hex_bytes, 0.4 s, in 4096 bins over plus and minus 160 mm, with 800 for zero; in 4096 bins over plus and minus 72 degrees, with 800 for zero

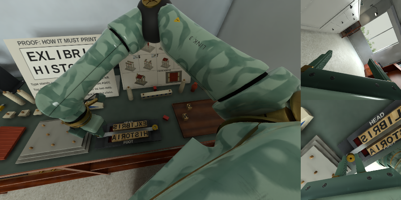R -208 391 147, 1 100 0, 96 -1 -28, 23. L -198 712 -539, 28 8 -96, -66 -71 -25, 110. Base. Head -38 51. Camera 1233, 0 78 63, 100 0 0

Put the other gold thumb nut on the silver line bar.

80180686C800800800FFF800800800800800800000800800800800800
